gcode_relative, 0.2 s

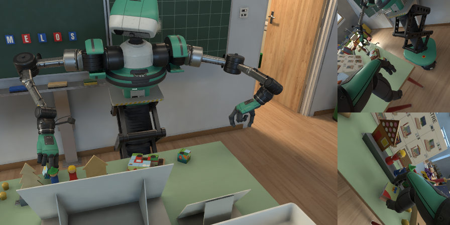R 439 -436 59, 6 -27 -96, 96 27 -2, 41, tips 15 19 124, 24 74 125, 7 75 125, -9 40 58, -21 40 53. L 446 405 142, 0 -1 -100, 36 93 0, 55, tips 15 -12 124, 24 -82 125, 6 -82 125, -10 -40 66, -22 -39 60. Camera 1440 -246 772, -85 26 -45, 28 96 1

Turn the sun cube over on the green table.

T1 G91 G1 X-0.8 Y-0.3 Z0.1 A-13.4 B-3.5 C0.4 S25.6
